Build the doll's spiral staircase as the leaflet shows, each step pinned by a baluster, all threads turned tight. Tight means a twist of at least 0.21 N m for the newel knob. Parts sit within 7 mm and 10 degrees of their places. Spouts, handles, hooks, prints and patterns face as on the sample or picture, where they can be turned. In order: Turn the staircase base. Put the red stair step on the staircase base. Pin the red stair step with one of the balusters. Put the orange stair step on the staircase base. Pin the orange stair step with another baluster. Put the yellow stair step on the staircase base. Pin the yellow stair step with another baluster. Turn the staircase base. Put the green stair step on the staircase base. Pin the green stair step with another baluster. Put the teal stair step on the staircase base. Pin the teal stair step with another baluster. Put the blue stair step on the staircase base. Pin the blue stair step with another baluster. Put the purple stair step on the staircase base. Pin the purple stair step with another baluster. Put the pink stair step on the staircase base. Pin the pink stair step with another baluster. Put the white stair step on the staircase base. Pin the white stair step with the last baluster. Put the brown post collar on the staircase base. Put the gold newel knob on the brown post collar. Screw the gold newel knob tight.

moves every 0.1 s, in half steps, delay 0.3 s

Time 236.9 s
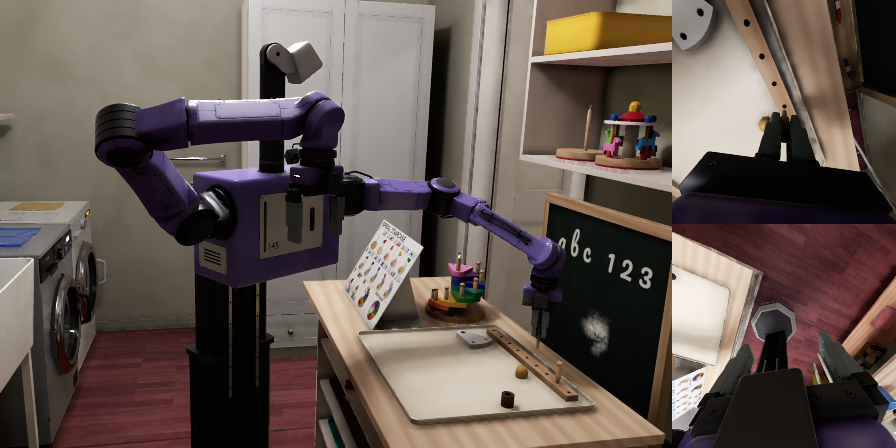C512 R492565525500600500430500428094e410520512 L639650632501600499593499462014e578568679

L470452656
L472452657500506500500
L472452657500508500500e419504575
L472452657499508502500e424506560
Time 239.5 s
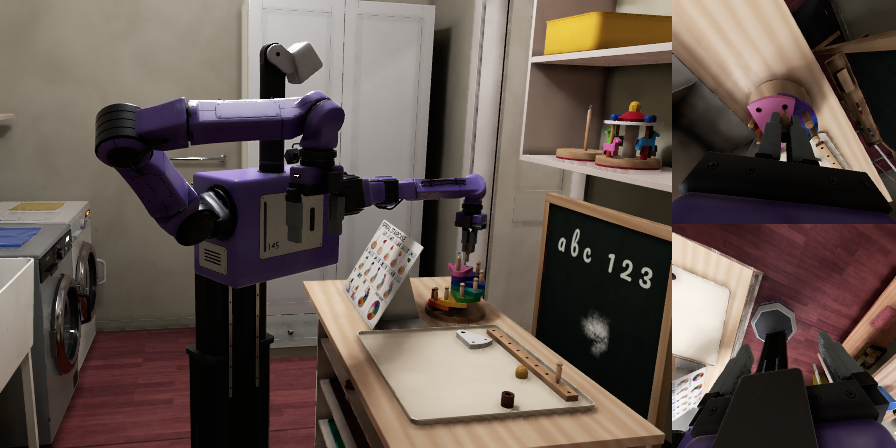C512 R492565525500600500430500428094e410520512 L618626752498600498582500443014e541572721

L500530500
L499520502
hold
hold
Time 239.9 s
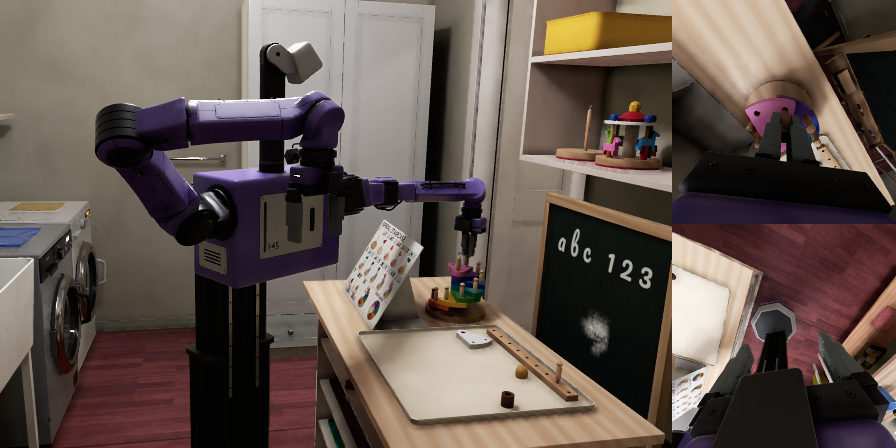C512 R492565525500600500430500428094e410520512 L618630752499600499582500443014e540572721

L499504502
L499512502
L499522502
L499532502e503516497
L499536502
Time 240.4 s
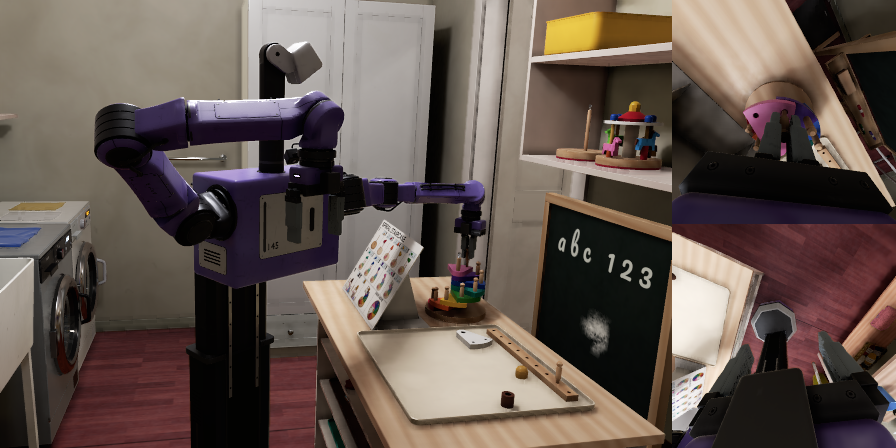C512 R492565525500600500430500428094e410520512 L618631752500600499582500443014e540573721

L501538503
L501534503
L501526503
hold
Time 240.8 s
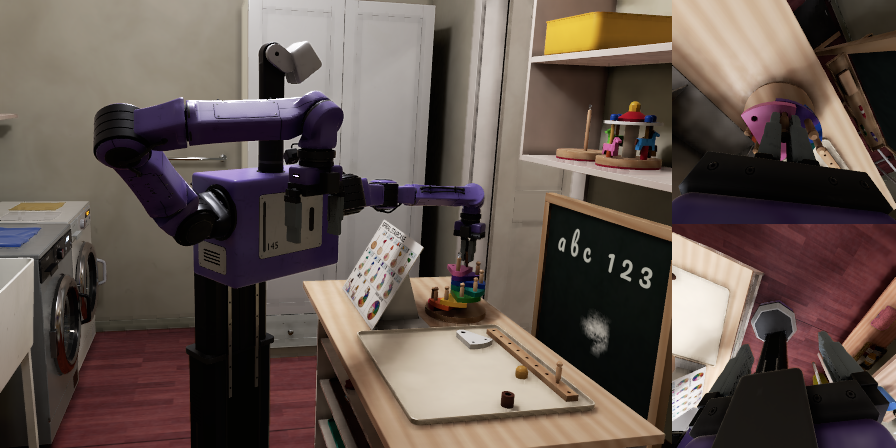C512 R492565525500600500430500428094e410520512 L617635752500600499582500443014e541575721

L500512500
hold
hold
hold
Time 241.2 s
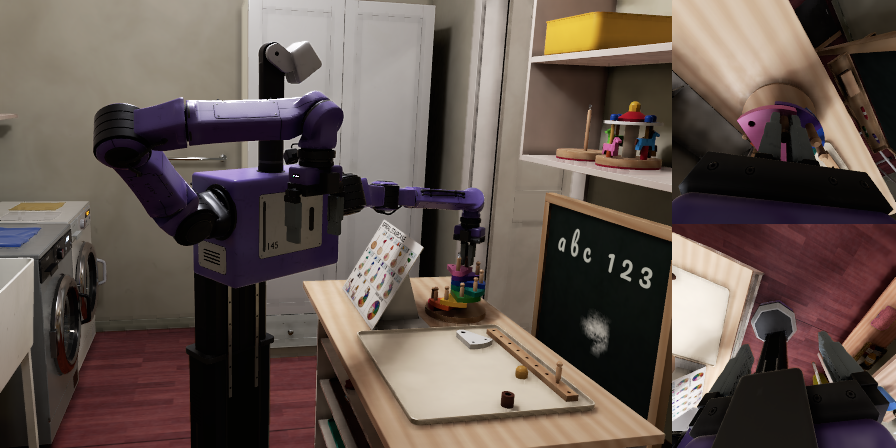C512 R492565525500600500430500428094e410520512 L617638752500600499582500443014e541575720

L499506502
L499502502
hold
L500500500499500502512
L500502500500500500500
